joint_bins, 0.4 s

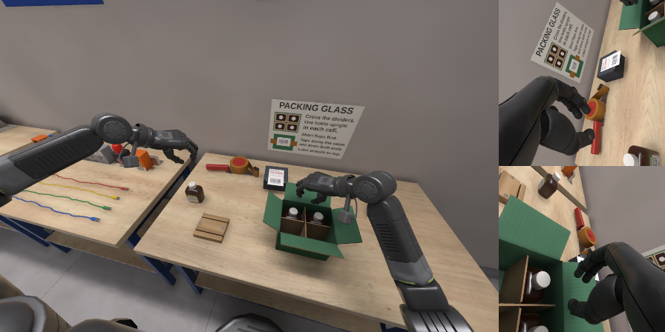R joints 34 22 -22 107 53 -80 -32, 492 -90 192, 28 8 -96, 40 90 19, 32, tips 14 23 125, 23 69 125, 6 69 126, -10 41 59, -22 41 53. L joints 78 82 -71 109 101 -47 -34, 471 341 301, 34 1 -94, -58 79 -20, 22, tips 15 -28 124, 23 -65 126, 6 -65 125, -10 -41 66, -21 -40 59. Torso joints 375. Base. Head 13 40. Camera 75 22 657, 74 18 -64, 23 -97 0

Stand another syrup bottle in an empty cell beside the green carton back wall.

147 143 151 120 136 111 137 82 129 129 128 128 128 128 128 128 128 128 128 130 129 127 130 128 128 128 128 128 128 127 58 128 128 128 128 128 128 128 128 128 128 128 128 128 128 128 128 128 128 128 128 128
